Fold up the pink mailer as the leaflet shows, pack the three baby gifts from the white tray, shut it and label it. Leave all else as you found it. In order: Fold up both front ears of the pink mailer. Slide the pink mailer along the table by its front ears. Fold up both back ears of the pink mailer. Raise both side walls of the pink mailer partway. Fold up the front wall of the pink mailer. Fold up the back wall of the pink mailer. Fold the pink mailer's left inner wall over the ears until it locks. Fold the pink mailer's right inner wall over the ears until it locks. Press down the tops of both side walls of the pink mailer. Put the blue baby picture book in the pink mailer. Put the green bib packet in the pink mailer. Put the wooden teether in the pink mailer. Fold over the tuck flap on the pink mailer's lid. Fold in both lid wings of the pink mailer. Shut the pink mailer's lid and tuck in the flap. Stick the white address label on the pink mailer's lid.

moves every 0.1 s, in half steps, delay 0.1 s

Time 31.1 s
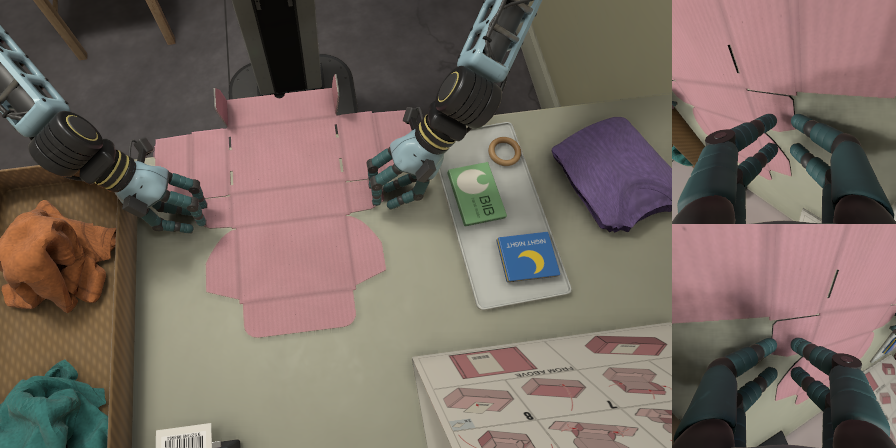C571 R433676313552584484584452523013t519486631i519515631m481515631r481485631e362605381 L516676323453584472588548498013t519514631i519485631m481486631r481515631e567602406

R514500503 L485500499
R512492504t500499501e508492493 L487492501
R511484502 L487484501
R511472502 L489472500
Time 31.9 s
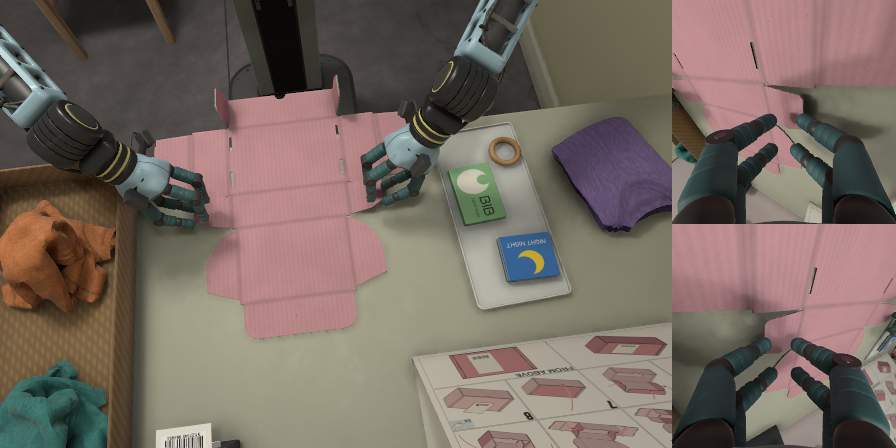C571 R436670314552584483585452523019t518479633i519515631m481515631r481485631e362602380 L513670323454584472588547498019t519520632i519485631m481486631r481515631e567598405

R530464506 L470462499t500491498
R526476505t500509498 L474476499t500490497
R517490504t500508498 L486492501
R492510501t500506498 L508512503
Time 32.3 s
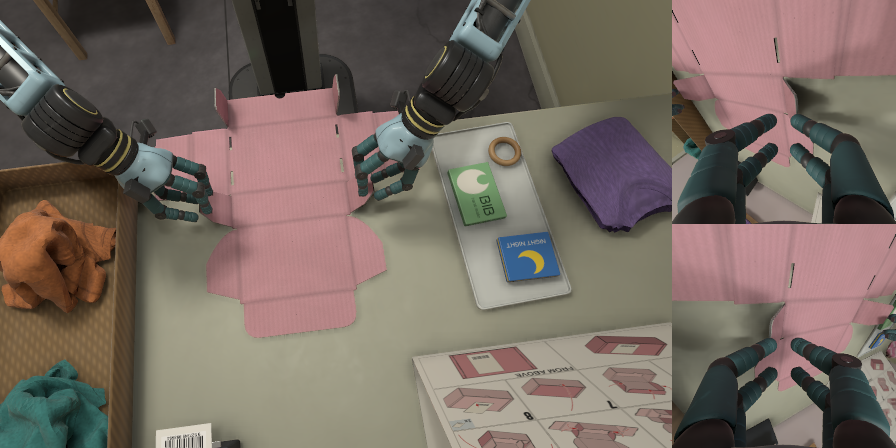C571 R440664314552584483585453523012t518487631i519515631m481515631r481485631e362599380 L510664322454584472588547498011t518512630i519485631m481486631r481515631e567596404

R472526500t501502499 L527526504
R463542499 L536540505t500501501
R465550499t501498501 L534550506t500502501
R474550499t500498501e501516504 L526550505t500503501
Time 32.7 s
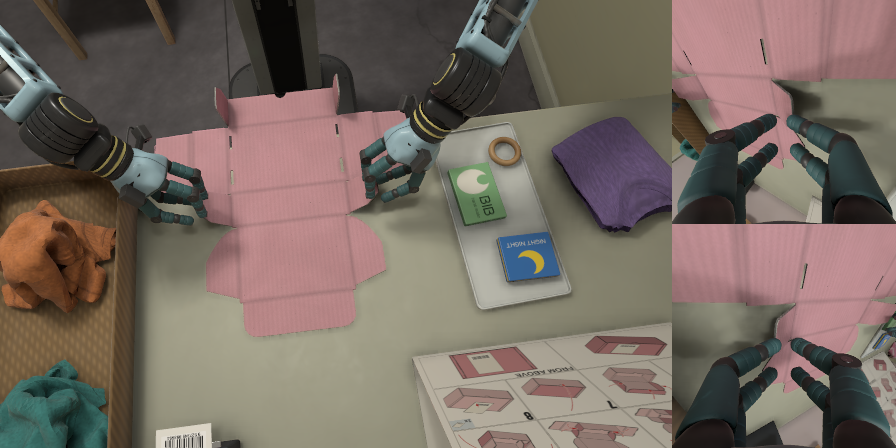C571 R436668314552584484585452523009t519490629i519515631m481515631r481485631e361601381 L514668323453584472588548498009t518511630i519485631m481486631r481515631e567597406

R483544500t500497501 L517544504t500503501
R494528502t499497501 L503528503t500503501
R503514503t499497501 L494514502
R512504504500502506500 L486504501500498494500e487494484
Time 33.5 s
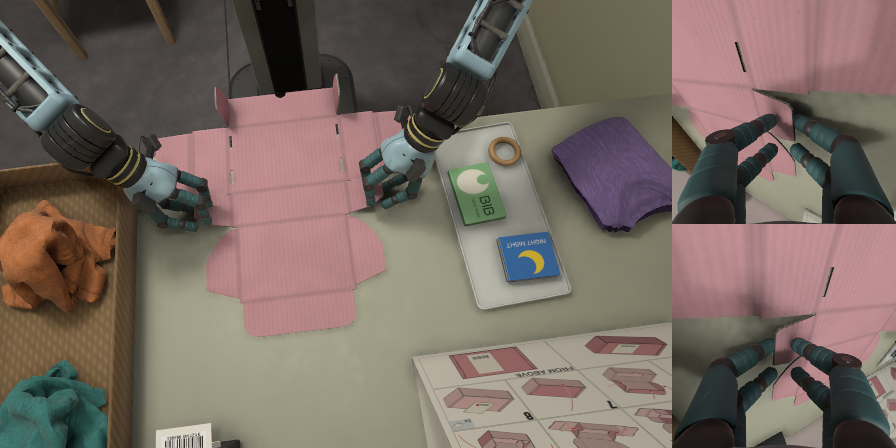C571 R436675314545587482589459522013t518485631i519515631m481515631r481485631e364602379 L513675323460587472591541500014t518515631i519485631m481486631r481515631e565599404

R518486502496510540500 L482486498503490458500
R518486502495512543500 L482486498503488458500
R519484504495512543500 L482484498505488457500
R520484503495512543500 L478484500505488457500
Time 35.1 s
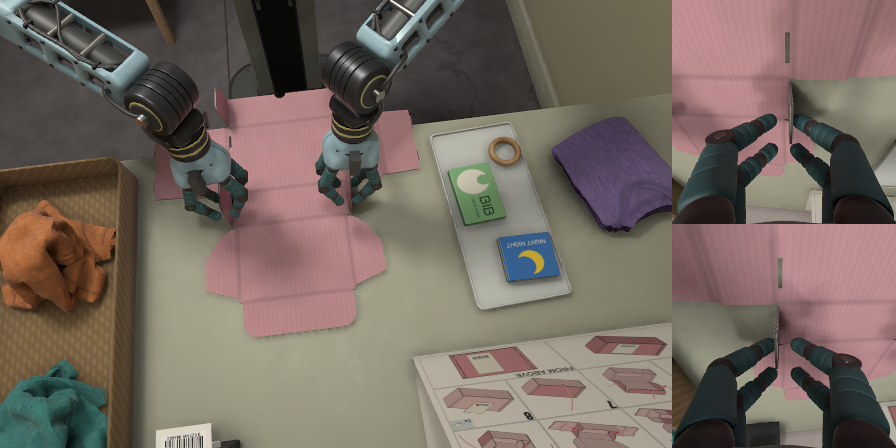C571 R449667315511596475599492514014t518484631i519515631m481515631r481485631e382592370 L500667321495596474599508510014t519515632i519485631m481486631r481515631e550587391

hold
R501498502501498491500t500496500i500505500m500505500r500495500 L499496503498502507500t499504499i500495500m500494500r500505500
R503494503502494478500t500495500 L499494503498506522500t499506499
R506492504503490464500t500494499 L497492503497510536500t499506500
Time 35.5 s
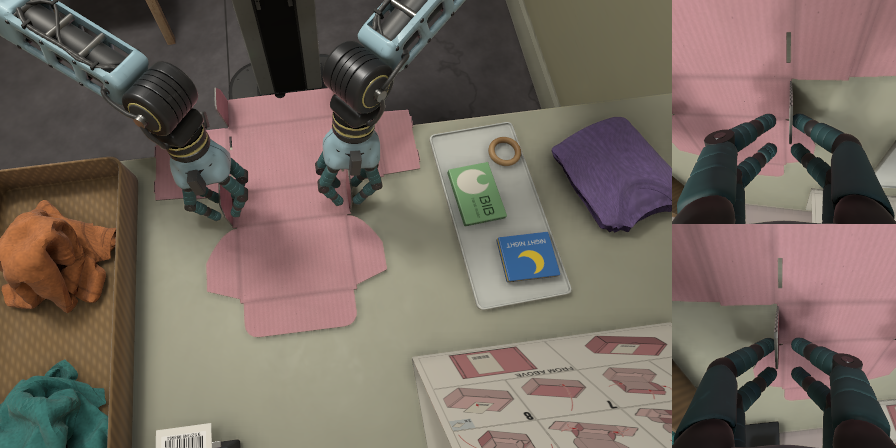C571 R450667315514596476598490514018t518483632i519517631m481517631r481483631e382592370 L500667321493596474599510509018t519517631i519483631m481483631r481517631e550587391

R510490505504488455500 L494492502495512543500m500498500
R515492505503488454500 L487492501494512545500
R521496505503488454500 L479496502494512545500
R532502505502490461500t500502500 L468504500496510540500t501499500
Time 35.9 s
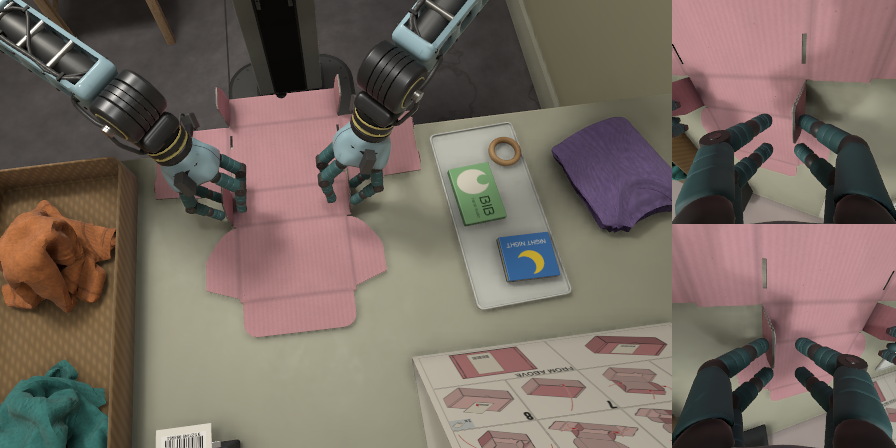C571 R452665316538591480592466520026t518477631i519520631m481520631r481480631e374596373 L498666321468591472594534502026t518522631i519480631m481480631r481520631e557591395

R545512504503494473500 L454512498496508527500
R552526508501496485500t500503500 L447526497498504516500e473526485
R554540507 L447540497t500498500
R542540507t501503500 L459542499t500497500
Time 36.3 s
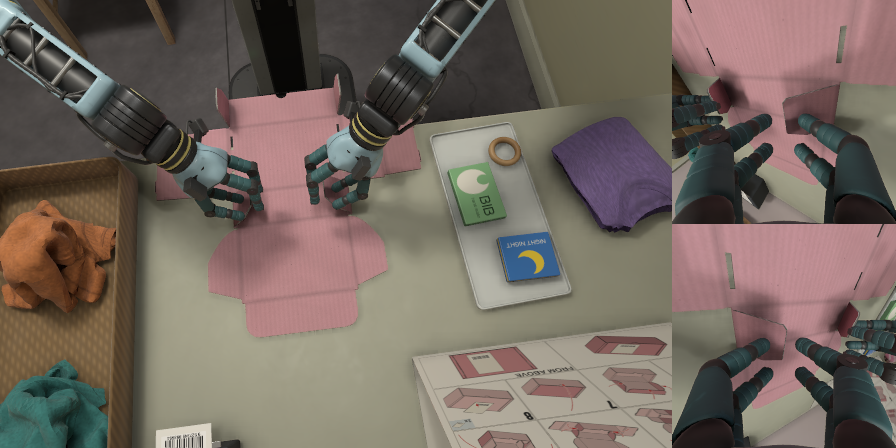C571 R460668316552584484585452523025t518479631i519520631m481520631r481480631e374601374 L491668320454584472588548497026t519522631i519480631m481480631r481520631e558597397

R526526505 L475528501
R510512505
L497502503
R493478503t499500500e495486498 L504476505
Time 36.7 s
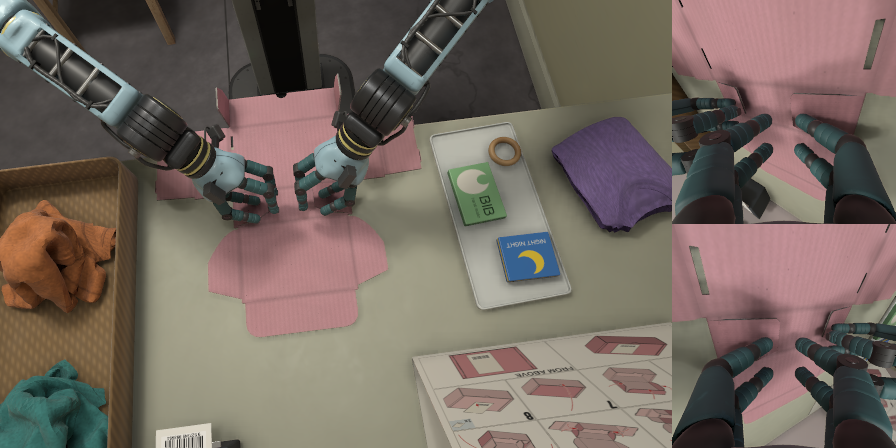C571 R464673317552584484585452523022t519481631i519520631m481520631r481480631e378604373 L486673319453584472588548497023t519519631i519480631m481480631r481520631e554600394

R482438503e477466500 L515438505
R461410504e454454509 L537410513
R434406513t500499500e435458521 L563406525
R414426531e419466536 L578426547t500501500
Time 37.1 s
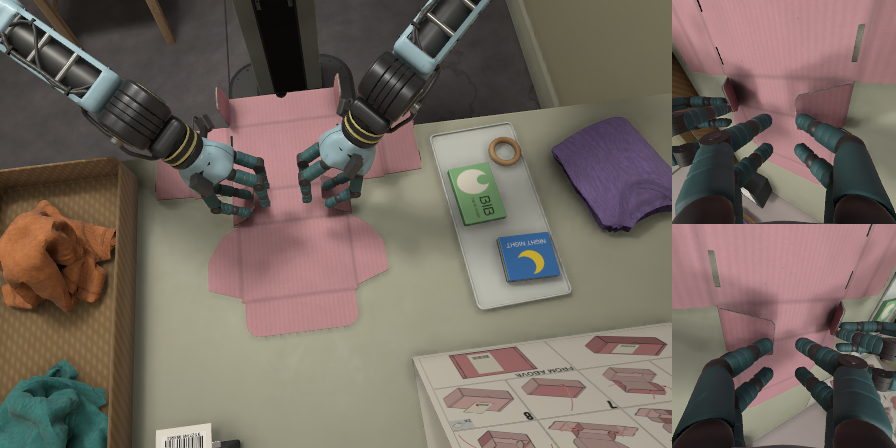C571 R460663317552584483585452523022t518481631i519520631m481520631r481480631e375600373 L490663321453584472588548497023t519519631i519480631m481480631r481520631e557596396

R408452555502500499500e410476550 L581450570
R410474578e403482565 L573474594
R415490595e405486576 L566490610
R416498605 L561498618
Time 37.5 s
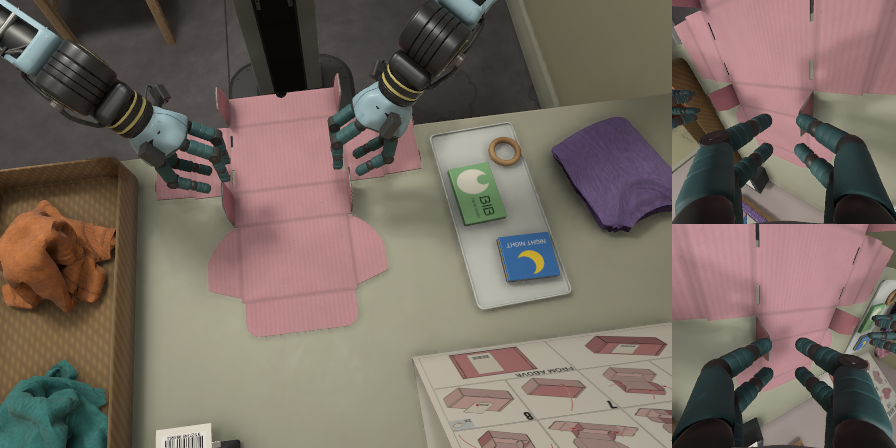C571 R445655325552583483584452523023t519480631i519520631m481520631r481480631e360595381 L503655332453584471588548497024t519520631i519480631m481480631r481520631e570591407

R420502610 L557502624
R420506610 L558508621
R422514603504500500500 L558514617504500500500
R419530589510500503500 L563530602511500500500
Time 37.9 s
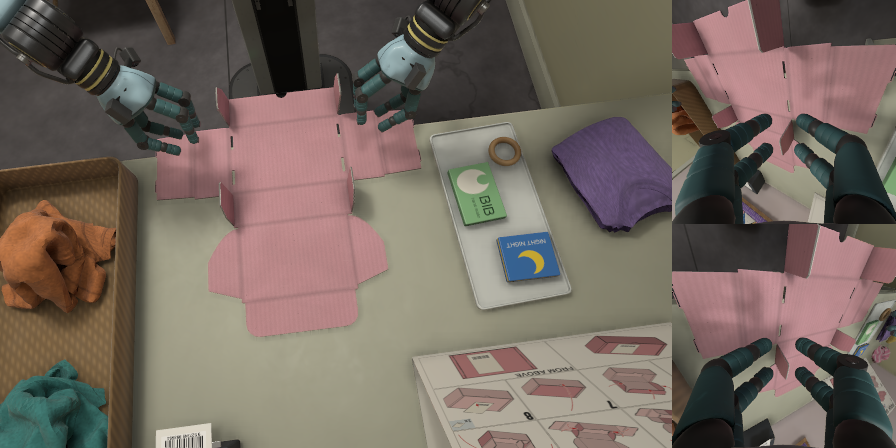C571 R431656343553583483584452523023t519480631i519520631m481520631r481480631e344593395 L512656352453583471588548497024t519520631i519480631m481480631r481520631e581590426

R417552569517500504500 L567550584517500500500
R416572550523498504500 L572572564523502500500
R414588533527498504500 L577588549528500500500
R430578523524500506500 L565578535525500499500
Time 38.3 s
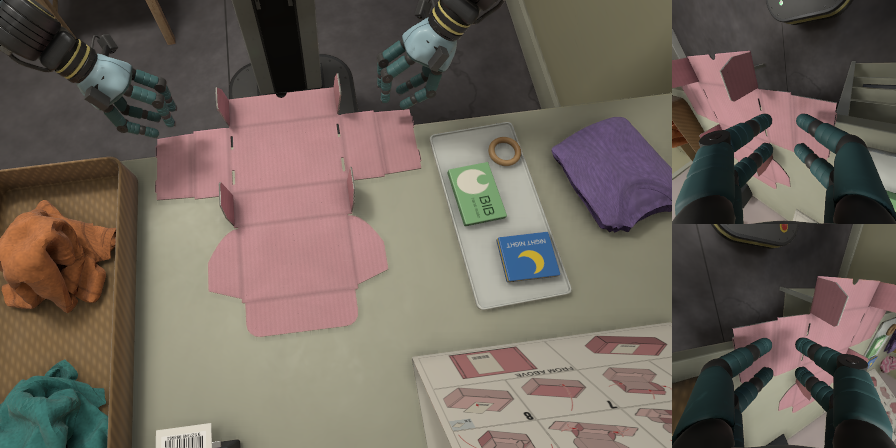C571 R417664354551585491585451519023t519480631i519520631m481520631r481480631e337593408 L523664366453586479587549502024t519520631i519480631m481480631r481520631e584591440

R456550515515500505500 L541550523517500500500
hold
hold
hold
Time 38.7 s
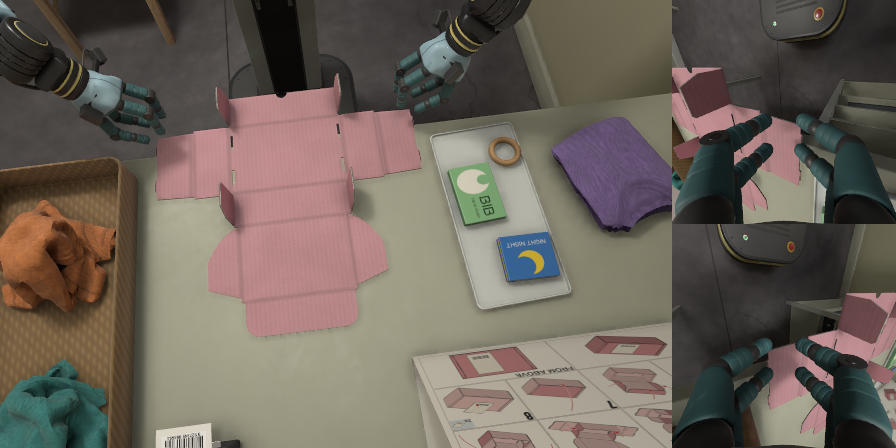C571 R410673356549587498586452515023t519480631i519520631m481520631r481480631e336594410 L530673370452587487587549506024t519520631i519480631m481480631r481520631e584593441

hold
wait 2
R500516500t500497500i500503500m500503500r500497500 L501518502t500503500i500497500m500497500r500503500
R502534499 L503534501
R504548499i500503500 L503550503r500503500
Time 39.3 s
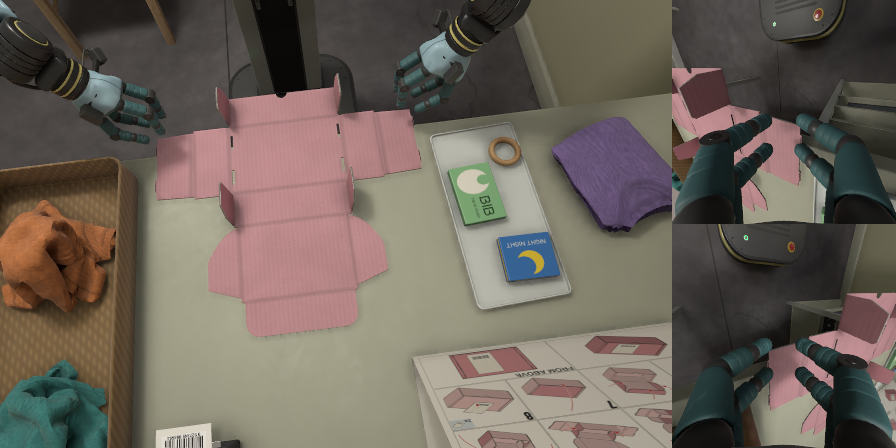C571 R410673356549587498586452515024t519480631i519520631m481521631r481479631e337594409 L530673370453587487587548506025t519521631i519479631m481480631r481520631e584593441

R504550499 L503548501e496504478
R507534502e511508479 L497536503e495504482
R512518504500500500500 L489516500
R523504504 L478504500
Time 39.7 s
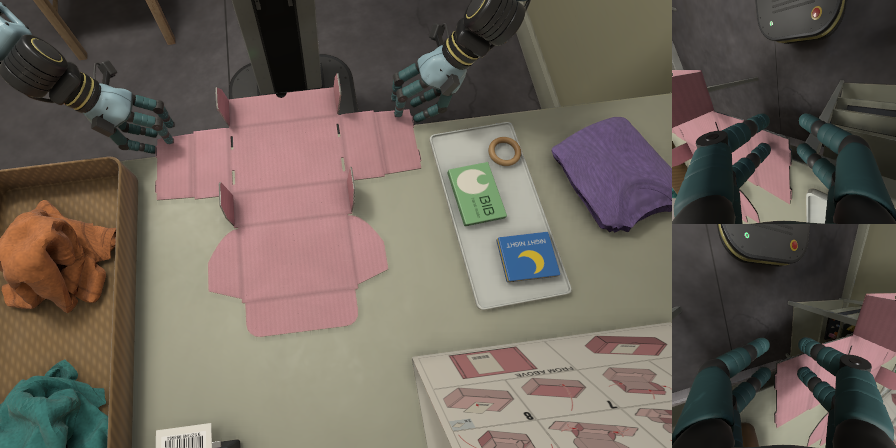C571 R411681355549587498586452514029t519477631i519523631m481523632r481477632e338597406 L530681370452587487587549506030t519523631i519477631m481477631r481523631e584594437

R530496506499500503500 L470496499499498496500
R530482506499500515500 L470482499501498485500
R526464505497502531500 L476464499503498469500
R520450503497504542500 L478450500505496457500
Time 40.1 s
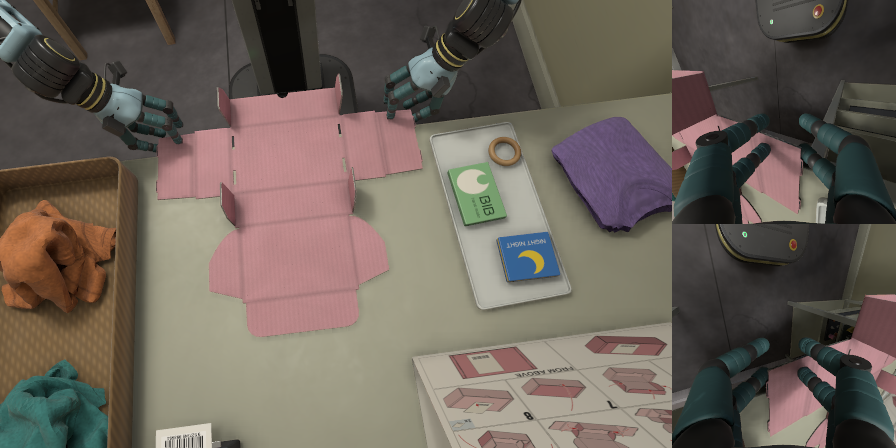C571 R415681356547588498587454515030t519477631i519523631m481523632r481477632e340597404 L526681370455588487588546507030t519523631i519477631m481477631r481523631e583595435

R522446502495504547500 L478444498505496453500
R527446503495504547500r500501499 L475446497505494451500
R530446501495504547500r500502499 L470446494503496454500r500498500e471476425
R542438497496504538500r500503499 L459438488502496461500r500497499e464472419
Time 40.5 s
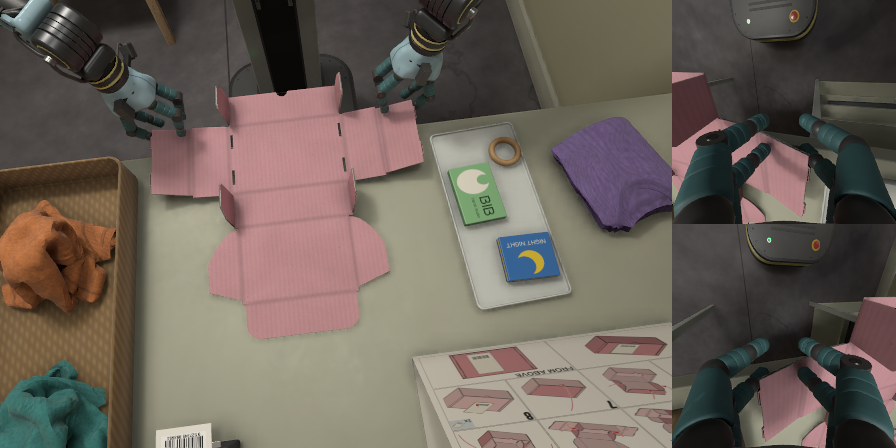C571 R418673356524597495596477514030t519477631i519523631m481523632r481475632e343595397 L523673369478597490597523510030t519523631i519477631m481477631r481525631e582592429

R557428491497502527500r500504499 L447428480501498474500r500496499e461468421
R574422486499500509500 L430422474501500491500e458470430
R588422483502498493500r500505499 L416422466499502509500r500496499e460474441
R599432483501496476500e539488463 L406432463497504525500r500496499
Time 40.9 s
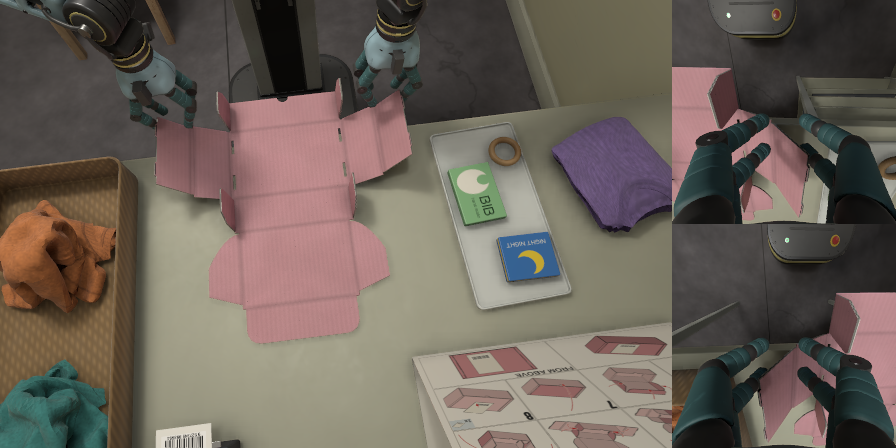C571 R426662355507599492599494512030t519477631i519523631m481523632r481475631e353591386 L515662366496599491599505512030t519523631i519477631m481477631r481525631e576587416

R605444483503496463500e534496472 L399446462497504537500
R610464490503496454500 L395464468496504545500r500496500
R608484497505496451500 L394484475495504549500r500496500
R605504504504496449500r500503500 L395504485494504550500
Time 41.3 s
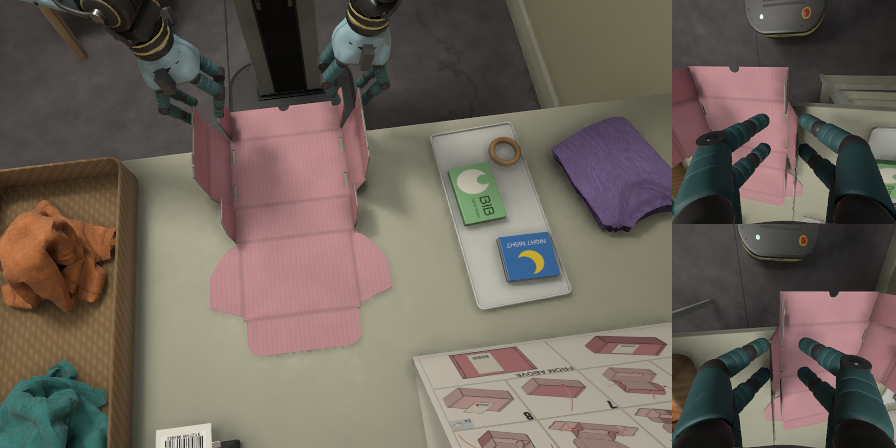C571 R444652352523597495597478514030t519477631i519523631m481523632r481477631e359590380 L499652359479597489597522510030t519523631i519477631m481477631r481523631e571585409

R595518508505496451500 L404518490495504549500
R565518507503498464500 L434518496495504536500
R534512506501498480500 L465512499
Rr500501500 Lr500499500
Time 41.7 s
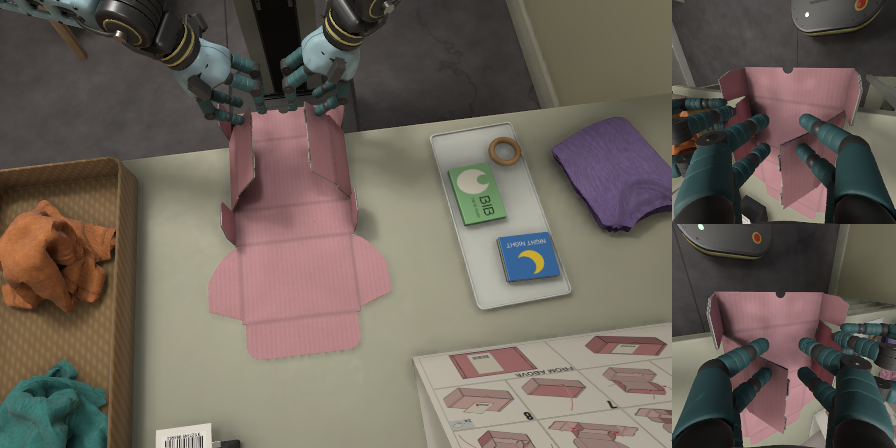C571 R460654353548588499587453514030t519477631i519523631m481523632r481478631e362596379 L482654356454588487588547507030t519523631i519477631m481477631r481521631e569591406

R499498503 L501498504500500500500
R474478499498502511500 L524478506501498487500r500500499
R451456495497502525500r500499500 L548456507503498475500
R438446494497502536500 L560446507503496464500r500501500
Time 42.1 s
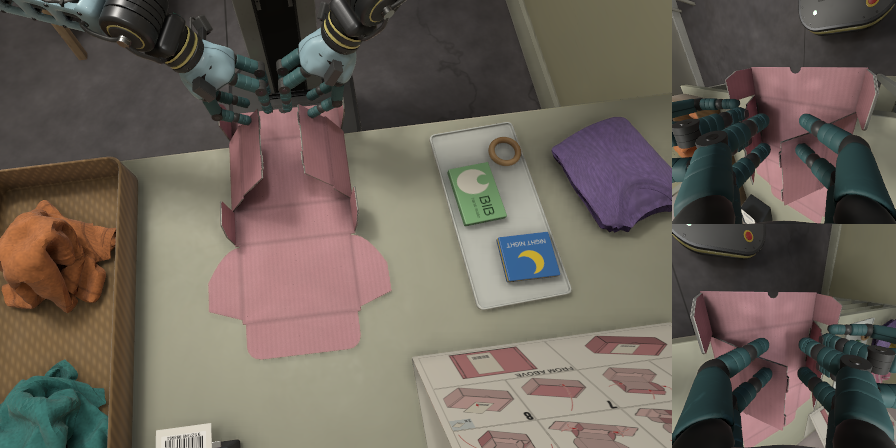C571 R461653354549587499586451515030t519477631i519523631m481523632r481479631e362597379 L482653356453587487587548507030t519523631i519477631m481477631r481521631e569591407

R438450496496502540500e502448495 L563450508504496462500r500501500e501448502
R443460496496504540500 L559460507504496460500e491454493
R449468496496504540500 L552468506504496462500
R465480499498502529500 L536480503502498471500
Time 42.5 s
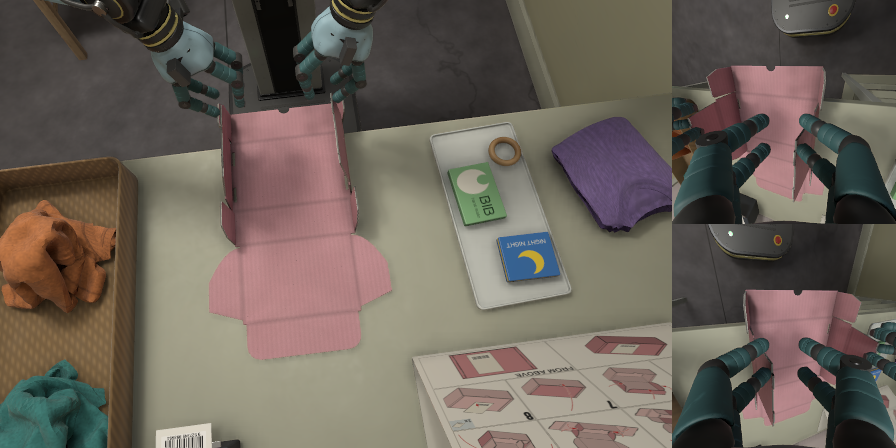C571 R451645352531595495594470514030t519477631i519523631m481523632r481477631e361589379 L492645357471595488595530509030t519523631i519477631m481477631r481523631e570584408

L520490503
R492496501r500499500
R496498501499500503500 L501498504501500497500
hold
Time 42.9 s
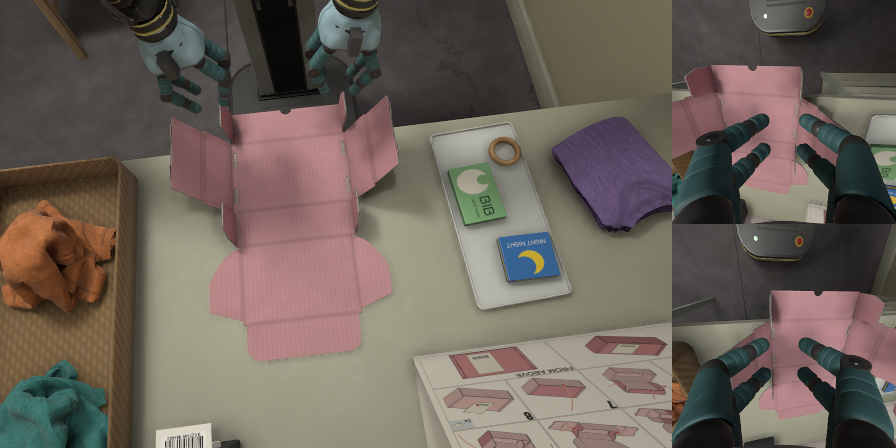C571 R446643351519598494597482513030t519477631i519523631m481523632r481477631e363586378 L497643358483598489598518510030t519523631i519477631m481477631r481523631e569581407

hold
hold
R522516468504502509500t500495500i500505500m500505500r500495500 L473520508487500494500
R540532433508502521500 L448538516472500489500
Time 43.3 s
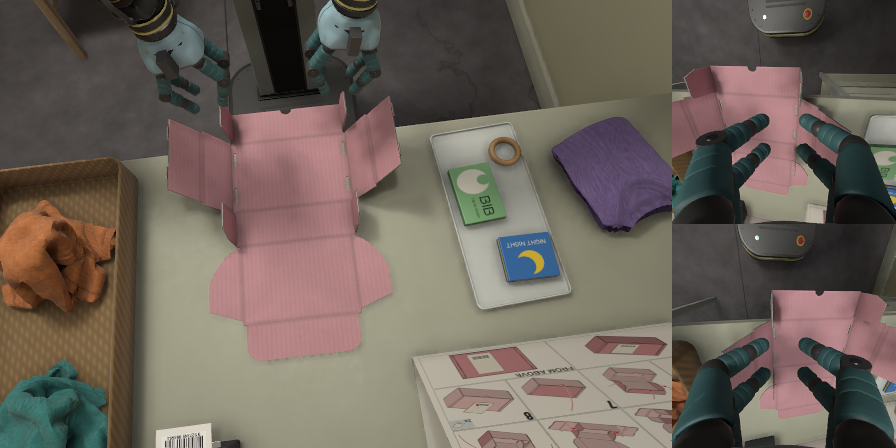C571 R446643351518598494598483514030t519477631i519523631m481523632r481477631e363586378 L497643358484598490598517511030t519523631i519477631m481477631r481523631e569581407

R556548406511502528500 L427554522462500485500
R559558402511498528500 L423558523457498484500
R549578421505488519500e622530466 L426558531458498486500
R535598441500476511500e592540482 L433558537456498487500
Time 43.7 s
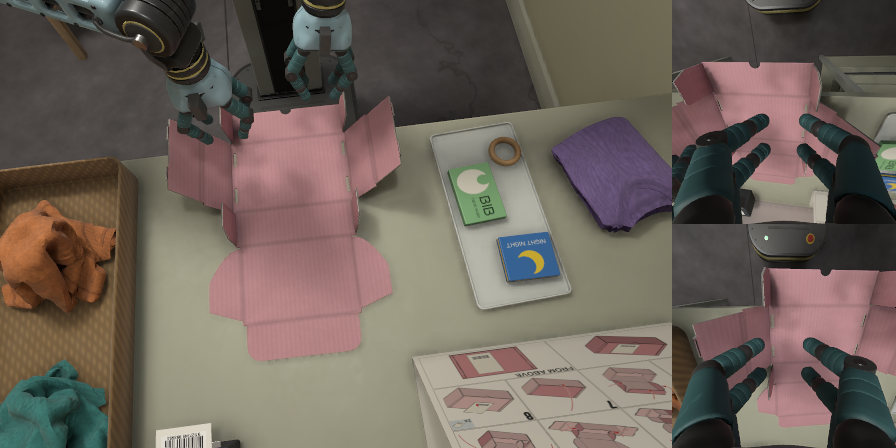C571 R453650338505600499599495512039t519472631i519528631m481528632r481472631e381588370 L488651360492596473599511509030t519523631i519477631m481477631r481523631e562582400

R522612457497466503500 L444560543456498487500
R517614466498464501500 L452562547457496489500
R512598476497470499500 L457564549457496489500
R508580486 L461564549458496491500
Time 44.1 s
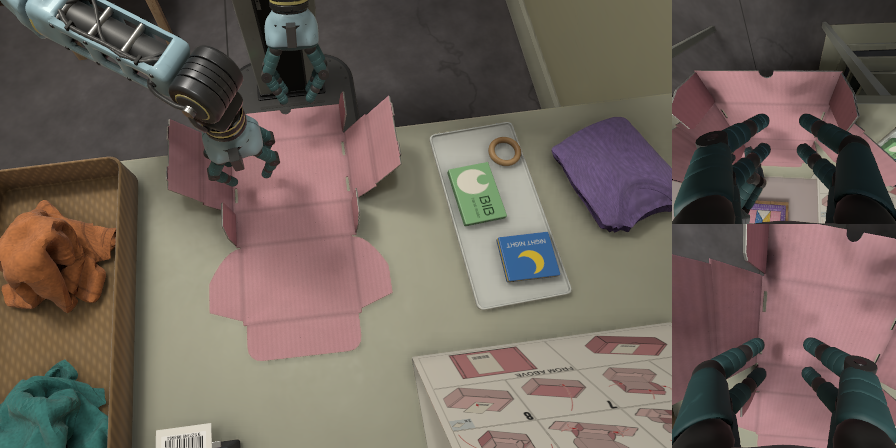C571 R458667330500600501596500528039t519472631i519528631m481528632r481472631e395595368 L478661365501587450600504508030t519523631i519477631m481477631r481523631e549587390

R502562495497490499500 L467568543456496491500
R500548500 L476570533458496493500e403574488
R500530500 L485576523459498494500e416572498
R499520503 L494574511464500497500
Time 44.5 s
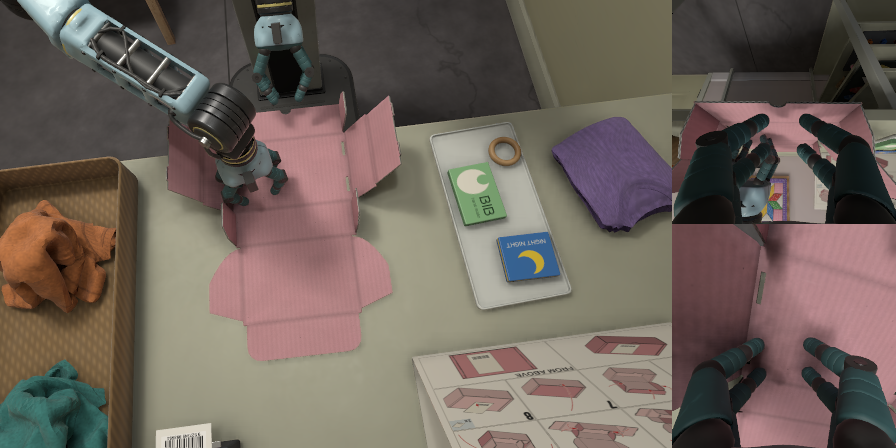C571 R460678327500600501593500536039t519472631i519528631m481528631r481472631e399601369 L472672371508572431599500511030t519523631i519477631m481477631r481523631e532600385

L500554496476502499500
L503528480
L502506471
Rr500501501 L504498471500500500500
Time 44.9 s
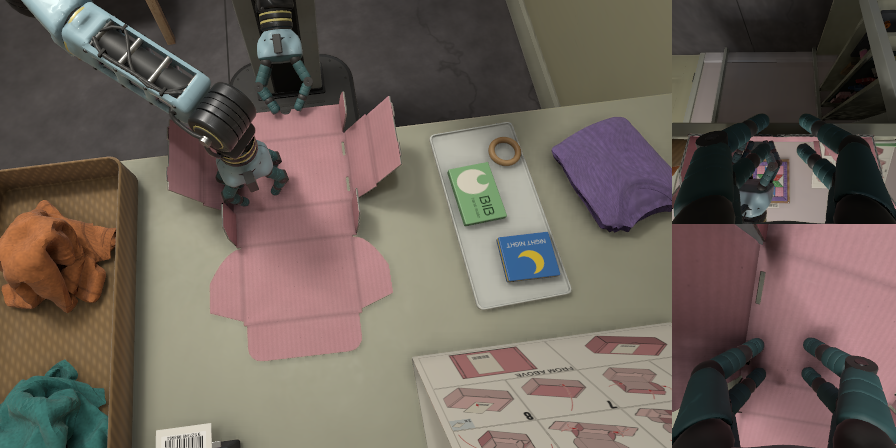C571 R460678327500600500593500536040t519472631i519528631m481528631r481471631e399602369 L471682372509559420599500511030t519523631i519477631m481477631r481523631e524608386

Rm500501500 L502486478
Rt500500501 L501478487
L500470494
L501466497
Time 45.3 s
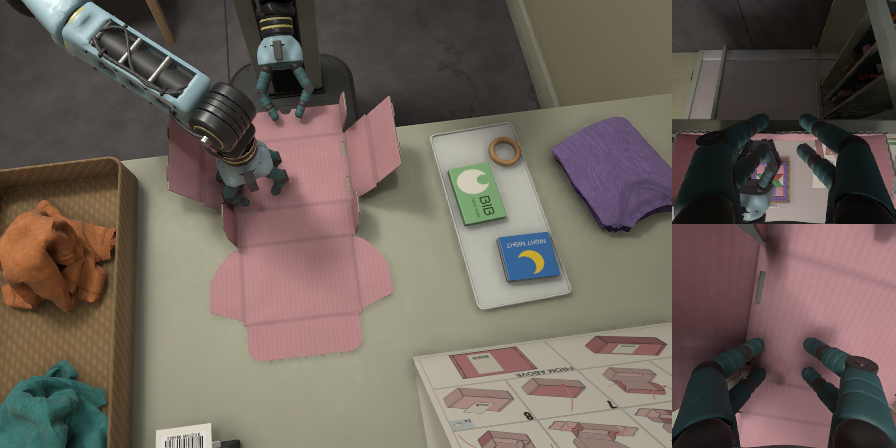C571 R460678327500600500593500536040t519472631i519528631m481528631r481472631e399602369 L472680368509559420599500511030t519523631i519477631m481477631r481523631e525606385

Rt500499501 L500462494
L501458491e510470494
L501458485503500501500t499500500e512462493
L502458478506500500500e519460495
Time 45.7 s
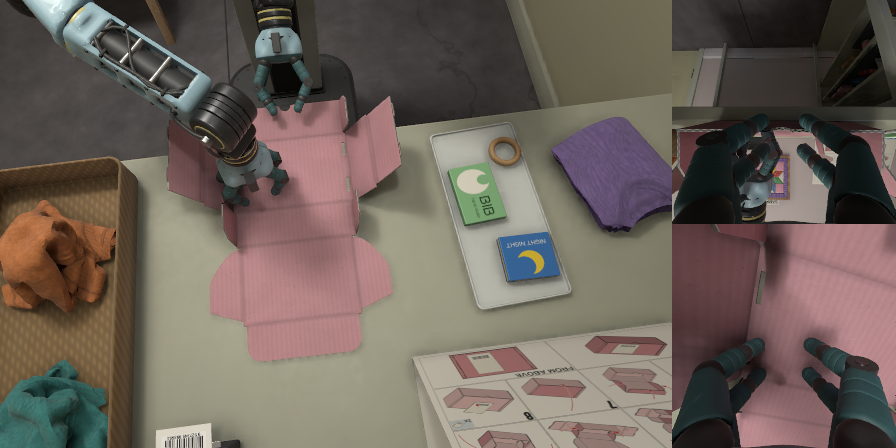C571 R460678327500600500593500536040t519472631i519528631m481528631r481472631e400602369 L472674367509559420599500511030t519523631i519477631m481477631r481523631e527603385

L503462469518500502500e536456499
L503466463529500502500e546456503
L503474458538500504500e552456508
L503482458542500503500t500499500e550458508
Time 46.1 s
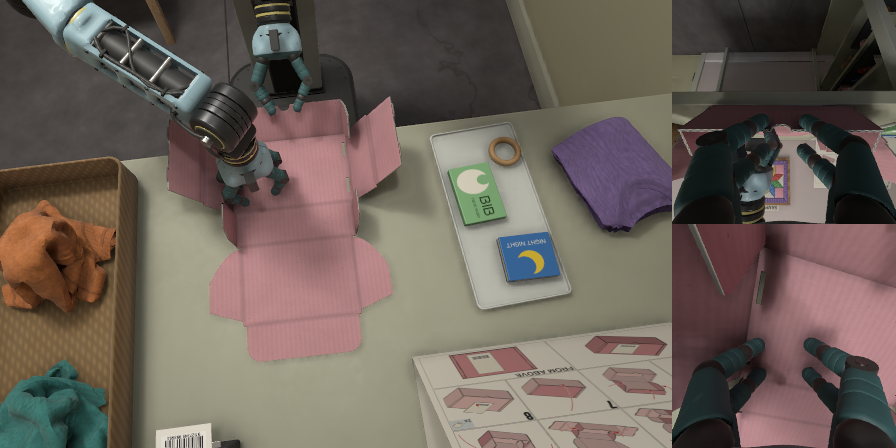C571 R460678327500600500593501536039t519472631i519528631m481528631r481472631e400602369 L472668363508566425599500510030t519523631i519477631m481477631r481523631e532596384

Rt500498501m500500501 L504488460543500505500
L503494463543500505500t500499499
L501498463543498505500
Rr500502500 L501502465540498504500
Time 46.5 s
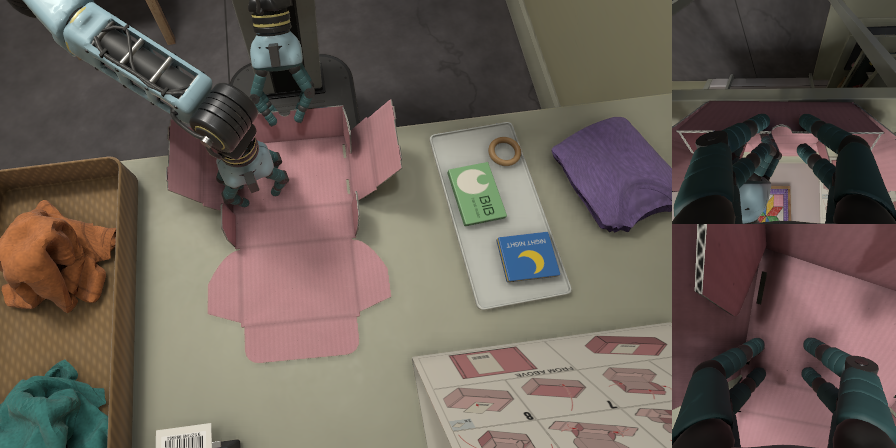C571 R460678327500600499593501536039t519472631i519528631m481528631r481471631e400602369 L473666357506582443599500510029t519523631i519478631m481477631r481523631e539590386

L501504474529500504500
R498520505502500499500m500501501 Li500498501
Rt500498500 L500502494t500500501
Rr500503500 Li500497501
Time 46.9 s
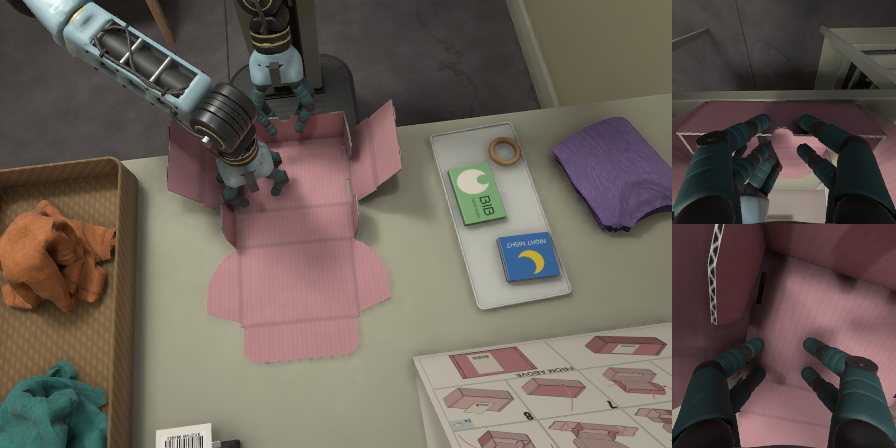C571 R460678327500600499593501536039t519472631i519528631m481527631r481471631e400602369 L473666354504591459599500510028t519523630i519479630m481477631r481523631e541589387

Ri500501501m500502501
Lt500501500i500496501
Rt500504500i500495500m500495500r500506500 L500510494508500499500
Rt500505500 L502520489522500500500
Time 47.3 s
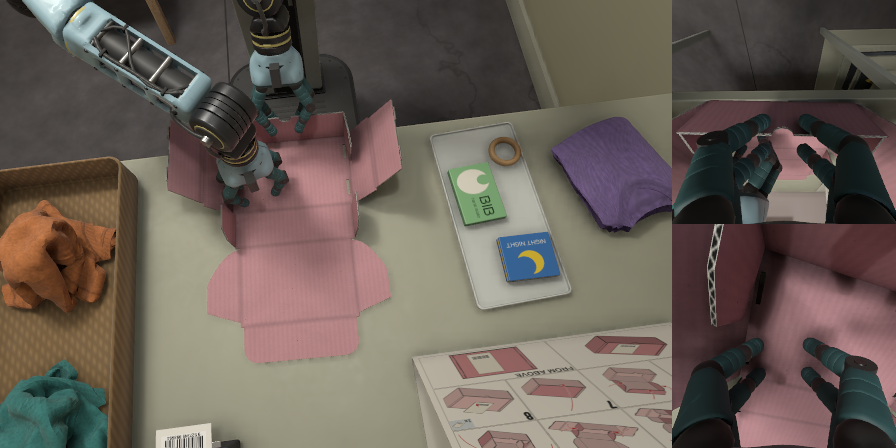C571 R460678327500600499593500536039t519472631i519527631m481527631r481471631e399602369 L473666353504591460599500510028t519523631i519478631m481477631r481523631e541589387

L503532486535500501500i500496501
Rt500505500i500495500m500494500 L504538483540500504500
Rt500505500i500495500 L502540484540502504500
Rt500505500i500499500r500501500 L501542487536502503500
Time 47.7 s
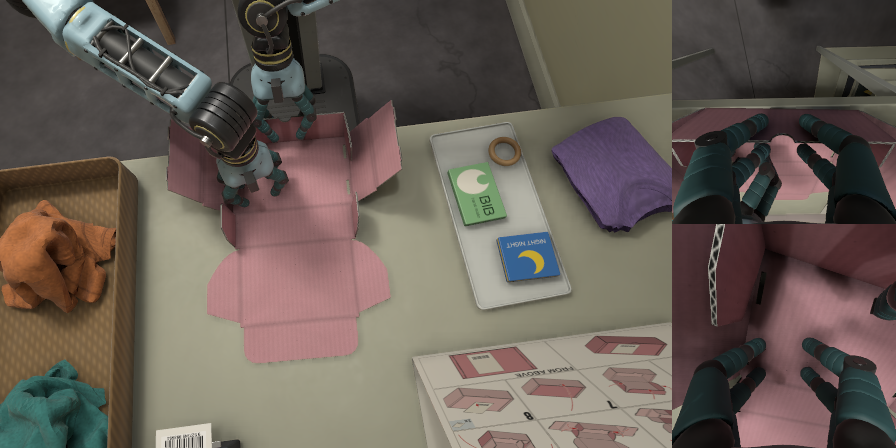C571 R460678327500600499593500536036t519474631i519526631m481526631r481471631e400602369 L474670352503597474600500510031t519523631i519476631m481477631r481523631e541591387

Rt500505500i500501500m500495500 L501544491533500502500
Rt500505499i500493498m500492498r500508498 L502546493530500501500
R494512502502506499500t500513495i500479493m500479492r500522493 L502538495524498501500i500501500
R491498499502520499500t500522491i500468486m500467485r500533486 L501526497
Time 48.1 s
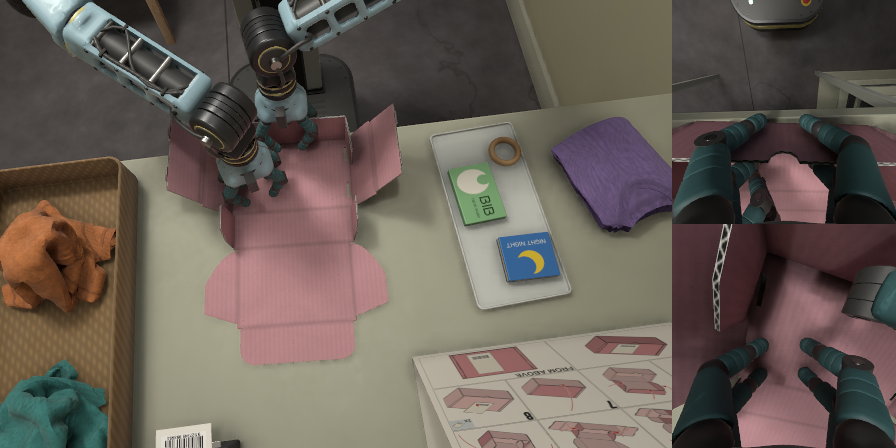C571 R460678327500600499593500536030t519477631i519524631m481523631r481473631e400602369 L474677351501600494600500509033t519523631i519474632m481477631r481523631e538596386

R489482494502530499500t500522491i500470485m500469484r500530485
R487464490500538500500t500514495i500482491m500482491r500518491 Li500501500r500501501
R481458490500534500500t500489506i500517508m500515507r500488506e485474495 Li500502500
R478468493500526500500 Le493502498
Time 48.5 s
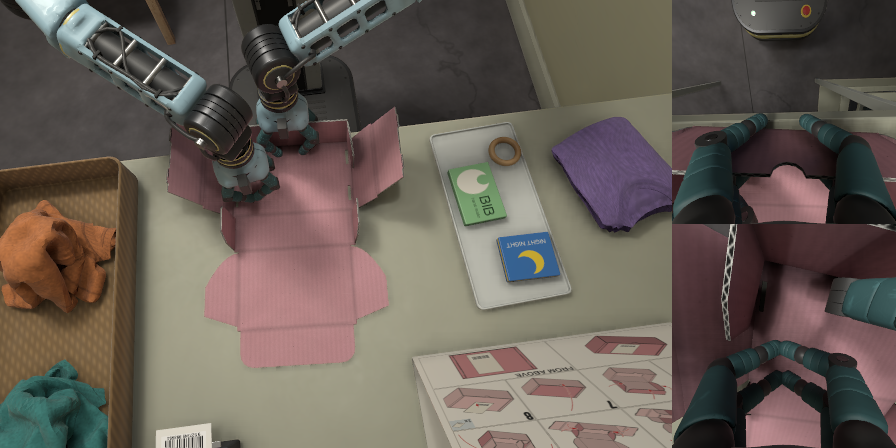C571 R458677326500600500597500523000t518492626i519502624m481503624r481493625e398601369 L474679350500600499600501509032t519523631i519475632m481478631r481523630e537598386

R483480496t500490504i500515506 L501512504i500502499m500498501
R491492499m500508502
hold
hold
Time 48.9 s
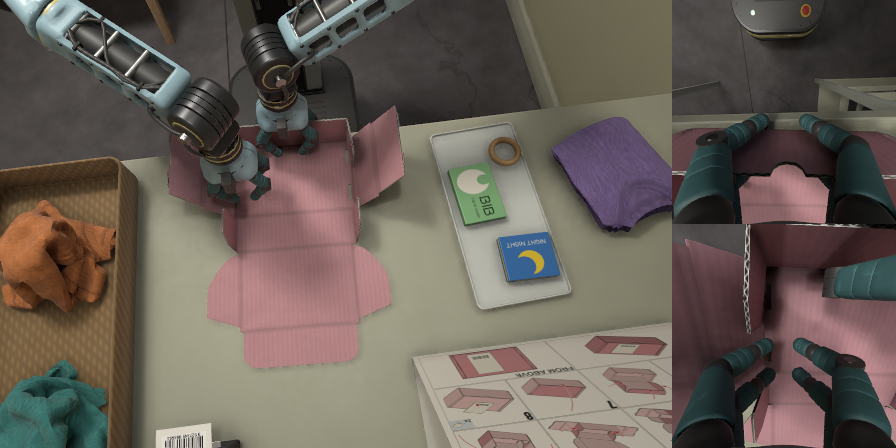C571 R455672325500600500599500511020t518481631i519518631m481517631r481482631e395597368 L474679350500600499600500509030t519523631i519477631m481478631r481523631e537597386

L501500502500500500500r500501502
Lm500497501
Lt500499500
Lm500499500r500502501
